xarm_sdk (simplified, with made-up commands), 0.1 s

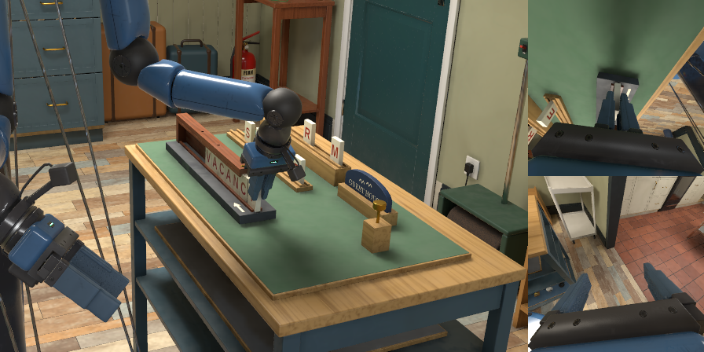R 403 -439 223, 80 12 -58, 34 -90 28, 94. L 385 246 80, -26 29 -92, -74 -67 0, 11. Base. Camera 793 -1176 720, -25 89 -38, 96 29 4
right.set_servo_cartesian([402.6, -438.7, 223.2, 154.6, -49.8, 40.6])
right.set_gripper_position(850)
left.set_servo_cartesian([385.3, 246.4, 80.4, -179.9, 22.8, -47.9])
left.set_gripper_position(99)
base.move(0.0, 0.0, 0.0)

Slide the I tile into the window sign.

right.set_servo_cartesian([402.3, -438.7, 223.2, 154.6, -49.8, 40.6])
left.set_servo_cartesian([379.2, 253.6, 79.8, -179.8, 22.8, -47.9])
left.set_gripper_position(0)
base.move(0.1, -0.2, 0.0)
